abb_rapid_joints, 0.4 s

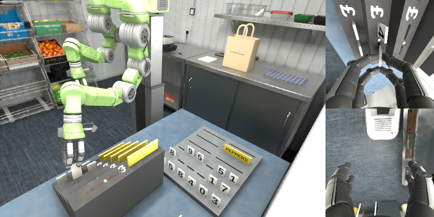R joints -33 -58 96 80 105 165 47, 314 -48 162, 0 0 -100, 0 100 0, 126, tips 18 -74 147, 18 74 147, -18 74 147, -18 -74 147. L joints 23 -11 56 73 21 -111 -80, 524 456 133, 30 40 -86, -9 91 39, 0, tips 18 9 146, 18 -7 146, -18 -5 146, -18 5 146. Torso joints 763. Base. Camera 594 1031 678, -55 -65 -52, -78 63 4
T_ROB_R: MoveAbsJ [-32.5,-57.9,96.0,80.3,104.8,165.0,47.3], vmax, fine, tool0;
T_ROB_R: g_MoveTo 126.1;
T_ROB_R: Set_thumb [18.4,-73.8,146.7];
T_ROB_R: Set_index [18.4,73.6,146.7];
T_ROB_R: Set_middle [-18.4,73.6,146.7];
T_ROB_R: Set_ring [-18.4,-73.6,146.7];
T_ROB_L: MoveAbsJ [23.2,-10.8,55.7,72.9,21.5,-110.7,-79.8], vmax, fine, tool0;
T_ROB_L: g_MoveTo 0.1;
T_ROB_L: Set_thumb [18.4,8.8,145.6];
T_ROB_L: Set_index [18.4,-7.3,145.6];
T_ROB_L: Set_middle [-18.4,-4.8,146.0];
T_ROB_L: Set_ring [-18.4,5.2,146.0];
Set_torso [763.1];
Set_base [0.0,0.0,0.0];

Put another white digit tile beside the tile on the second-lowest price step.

T_ROB_L: MoveAbsJ [23.1,-11.6,55.2,73.9,20.5,-109.3,-80.2], vmax, fine, tool0;
T_ROB_L: g_MoveTo 0.0;
T_ROB_L: Set_thumb [18.3,-6.7,137.5];
T_ROB_L: Set_index [16.4,14.7,132.6];
T_ROB_L: Set_middle [-18.4,20.9,131.0];
T_ROB_L: Set_ring [-18.4,-20.5,131.1];
Set_base [0.2,0.0,0.0];
